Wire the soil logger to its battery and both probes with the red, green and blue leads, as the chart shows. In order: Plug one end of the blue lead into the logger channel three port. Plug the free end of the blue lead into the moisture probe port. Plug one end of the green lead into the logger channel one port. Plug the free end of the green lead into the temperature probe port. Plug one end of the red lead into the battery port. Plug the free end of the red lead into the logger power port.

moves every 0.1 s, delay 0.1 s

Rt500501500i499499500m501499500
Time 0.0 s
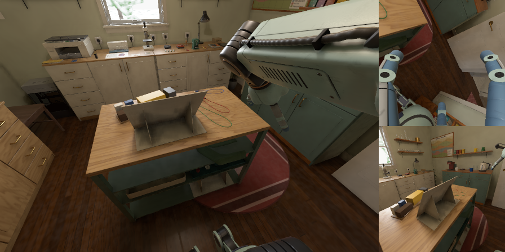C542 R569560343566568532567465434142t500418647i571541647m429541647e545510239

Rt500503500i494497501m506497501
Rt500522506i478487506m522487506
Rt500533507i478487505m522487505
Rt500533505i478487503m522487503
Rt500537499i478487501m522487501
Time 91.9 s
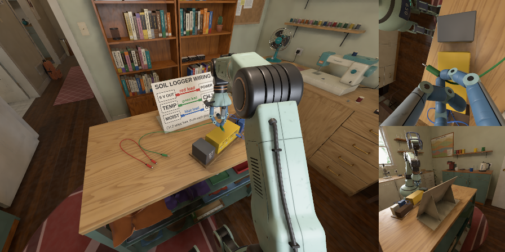C542 R542608375505593463487537592013t500528602i508501643m493501644e541533313

R537500489500518500500
R534501489500519500500
R531502489500519499500
R527505490500518499500
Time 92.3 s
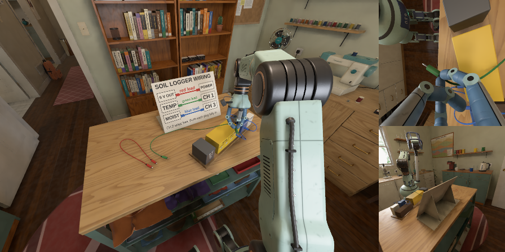C542 R558608370494593463514538592013t500529602i508501643m493501644e548530310

R523506490500518499500
R520506490500518500500
R518507491500518500500
R516508491500518500500
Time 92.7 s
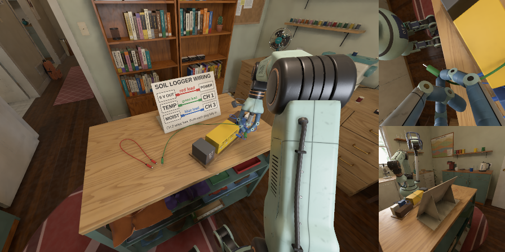C542 R568611366484593466539538584013t500529602i508501643m493501644e553529308

R513508492500517499500
R508505495500511499500
hold
hold
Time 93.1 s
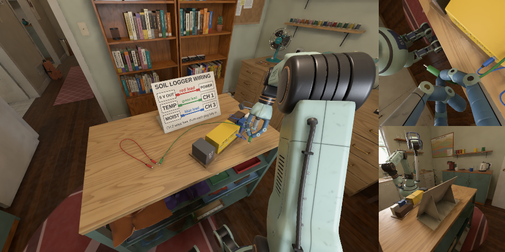C542 R572614363478593470555537575013t500529602i508501643m493501644e555528306

hold
R504504497500507500500
R507508494500515500500
R507510493500519500500
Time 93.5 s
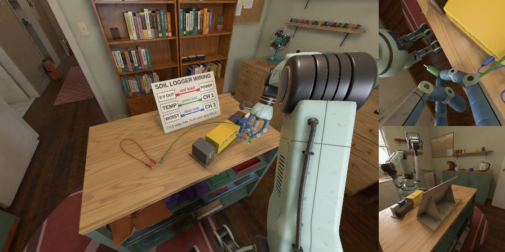C542 R573615363476593471560537571013t500529602i508501643m493501644e556527305

R505510493500519500500
R504510494500518500500
R503509495500518500500
R502510496500518500500
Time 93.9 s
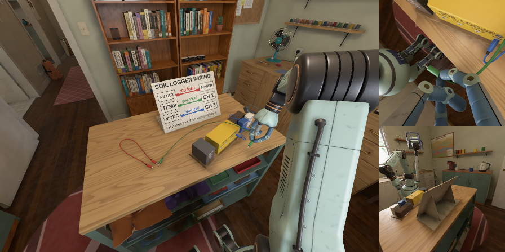C542 R575620360469593479577538551013t500528602i507501643m493501644e558526303

R500510496500518500500
R499510496500519500500
R498509497500519500500
R497509498500518500500
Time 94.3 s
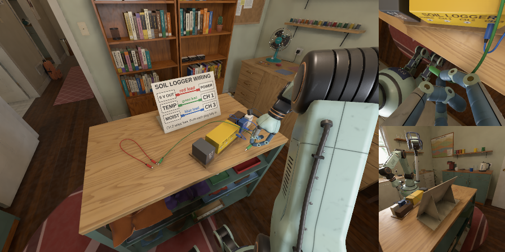C542 R575624359464593489588538527012t500529602i507501643m493501643e558524301

R496509499500517499500
R495509499500518499500
R495509499500518500500
R494509499501519500500
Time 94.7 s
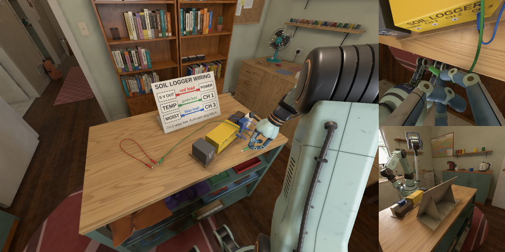C542 R573628359462593498593538502012t500529602i507501643m493501643e557523298

R493508500501519500500
R492508500500518500500
R492508501500518499500
R492508501500518499500
